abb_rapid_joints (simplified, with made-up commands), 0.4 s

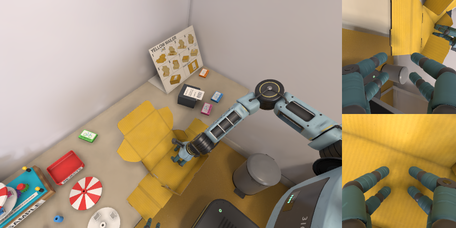R joints 90 23 -118 99 -121 51 -20, 506 -33 806, 39 15 -91, 36 -93 0, 29, tips 19 -22 131, 19 23 131, -19 22 131, -19 -22 131. L joints 68 85 -114 103 -11 35 -133, 390 265 800, 32 -79 -53, 1 -55 83, 35, tips 19 26 131, 19 -26 131, -19 -25 131, -19 25 131. Torso joints 673. Base. Camera 331 249 1595, 38 -46 -80, -75 -66 3
T_ROB_R: MoveAbsJ [90.1,23.5,-117.9,99.1,-121.2,50.9,-19.7], v10, fine, tool0;
T_ROB_R: g_MoveTo 28.9;
T_ROB_R: Set_thumb [18.9,-22.5,131.4];
T_ROB_R: Set_index [18.6,22.6,131.1];
T_ROB_R: Set_middle [-18.6,22.3,131.2];
T_ROB_R: Set_ring [-18.6,-22.0,131.1];
T_ROB_L: MoveAbsJ [67.9,84.5,-113.8,103.4,-10.9,34.6,-133.2], v10, fine, tool0;
T_ROB_L: g_MoveTo 34.8;
T_ROB_L: Set_thumb [18.6,25.5,131.1];
T_ROB_L: Set_index [18.6,-25.5,131.1];
T_ROB_L: Set_middle [-18.6,-25.2,131.2];
T_ROB_L: Set_ring [-18.6,25.4,131.5];
Set_torso [672.8];
Set_base [0.0,0.0,0.0];

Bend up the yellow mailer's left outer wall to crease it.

T_ROB_R: MoveAbsJ [89.0,23.2,-118.3,98.2,-122.3,50.0,-19.2], v20, fine, tool0;
T_ROB_R: Set_index [18.6,23.2,131.5];
T_ROB_R: Set_middle [-18.6,31.0,132.8];
T_ROB_R: Set_ring [-18.6,-34.7,133.2];
T_ROB_L: MoveAbsJ [72.2,82.2,-115.8,109.1,-19.8,26.0,-122.6], v100, fine, tool0;
T_ROB_L: Set_thumb [18.6,25.8,131.0];
T_ROB_L: Set_index [18.6,-25.6,131.1];
T_ROB_L: Set_middle [-18.6,-25.3,131.2];
T_ROB_L: Set_ring [-18.6,25.5,131.4];
Set_base [0.0,0.1,0.0];
